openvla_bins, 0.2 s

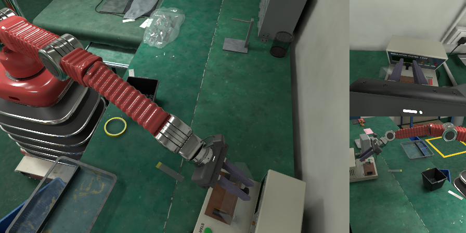R 200 206 696, 75 60 28, -39 75 -54, 32. Camera 827, 0 -59 -81

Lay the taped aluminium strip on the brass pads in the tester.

123 123 125 128 128 128 63
